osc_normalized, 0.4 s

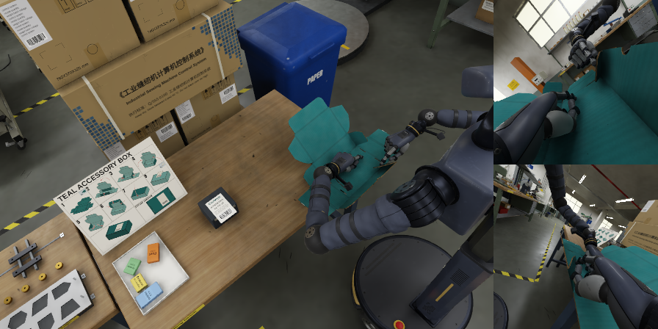R 340 -110 823, -5 45 -89, 27 87 42, 0, tips 33 78 94, 29 112 120, 6 40 64, -10 38 59, -22 38 54. L 444 11 783, 6 -43 -90, -12 89 -44, 0, tips 32 -79 91, 29 -111 121, 6 -40 64, -10 -37 58, -22 -37 54. Base. Camera -107 773 2047, 55 -28 -79, -60 -79 -14

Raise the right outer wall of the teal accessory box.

[0.101, -0.344, 0.000, 0.236, -0.146, -0.306, 1.00, 0.000, 0.000, 0.000, 0.001, -0.006, 0.000, 0.000, 0.000, 0.000, 0.000, 0.000, 0.000, 0.000, 0.000, 0.000, 0.000, 0.000, 0.000, 0.000, 0.000, 0.000, 1.00, 0.000, 0.000, 0.000, -0.006, 0.002, 0.003, 0.000, 0.000, 0.000, 0.000, 0.000, 0.000, 0.000, 0.000, 0.000, 0.000, 0.000, 0.000]
